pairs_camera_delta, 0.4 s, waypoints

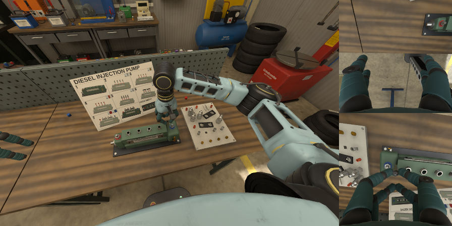R -13 24 520, 1 62 78, -94 27 -20, 9, tips 19 -12 131, 19 13 131, -19 6 128, -19 -6 128. L -445 105 284, 0 62 78, 98 -17 14, 112, tips 19 66 131, 19 -66 131, -19 -66 131, -19 66 131. Base. Head -13 52. Camera 594, 0 -62 -78

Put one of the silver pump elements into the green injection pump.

R: position x=-174 y=+6 z=-30 rotation rx=+0.0 ry=+3.5 rz=+5.3 grip=-9 thumb thumb_x=+0 thumb_y=+9 thumb_z=-4 index index_x=+0 index_y=-15 index_z=-6 middle middle_x=+0 middle_y=-7 middle_z=-4 ring ring_x=+0 ring_y=+7 ring_z=-4 | L: position x=+0 y=+0 z=+0 | base forward=+0 left=+0 turn_left=+0.0
